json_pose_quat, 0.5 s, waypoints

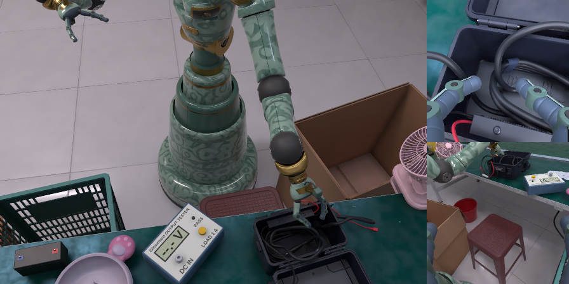R 351 -99 267, 5 97 -24, 100 -6 -3, 83, tips 0 -50 96, 0 49 97. L 389 581 107, 23 67 -71, 89 -43 -12, 24, tips 0 18 96, 0 -17 96. Camera 806 612 850, -49 -35 -80, -59 80 1
{"right": {"position": [0.351, -0.099, 0.267], "rotation": [0.433, -0.578, -0.533, -0.441], "gripper": 0.083, "thumb": [0.000, -0.050, 0.096], "index": [0.000, 0.049, 0.097]}, "left": {"position": [0.389, 0.581, 0.107], "rotation": [0.249, -0.794, -0.471, -0.291], "gripper": 0.024, "thumb": [0.000, 0.018, 0.096], "index": [0.000, -0.017, 0.096]}}

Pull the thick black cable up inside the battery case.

{"left": {"position": [0.396, 0.608, 0.067], "rotation": [0.248, -0.796, -0.468, -0.293], "index": [0.000, -0.017, 0.097]}}
